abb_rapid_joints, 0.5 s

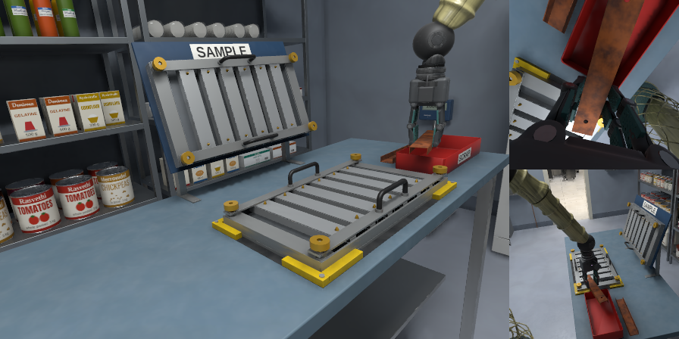R joints 156 26 -8 121 -35 -34 109, 592 -410 103, 1 1 -100, -99 13 -1, 39. Torso joints 606. Base. Camera 577 499 295, 48 -83 -29, -87 -48 -8
MoveAbsJ [155.7,26.0,-8.1,121.4,-35.4,-34.0,109.1], vmax, fine, tool0;
g_MoveTo 39.4;
Set_torso [605.8];
Set_base [0.0,0.0,0.0];

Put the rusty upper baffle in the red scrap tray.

MoveAbsJ [159.4,30.2,-19.4,119.8,-35.6,-33.9,109.8], vmax, fine, tool0;
g_MoveTo 29.7;
